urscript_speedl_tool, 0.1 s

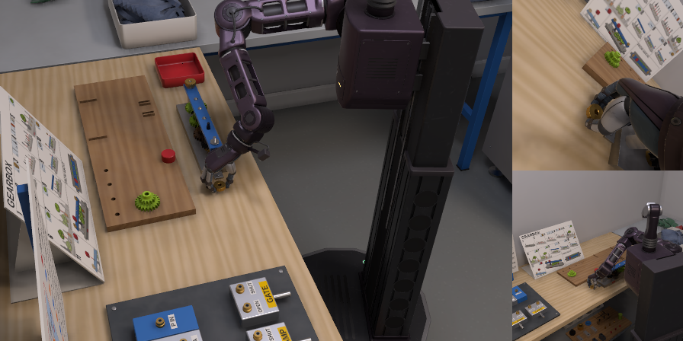R -61 1119 1255, 0 100 0, -95 0 -30, 22, tips 13 21 104, 20 56 105, 5 56 105, -8 36 47, -18 35 43. Base. Camera 1131, 2 65 76, 100 -3 0

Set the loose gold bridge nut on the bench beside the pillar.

speedl(in_tool([0.000, 0.000, 0.000, 0.00, 0.00, 0.00]), a=5)
rq_move(232)
set_thumb([-0.005, -0.044, 0.018])
set_index([0.001, 0.019, 0.005])
set_middle([0.001, 0.024, 0.009])
set_ring([0.000, 0.000, 0.000])
set_little([0.000, 0.000, 0.000])
set_base([0.000, 0.000, 0.00])
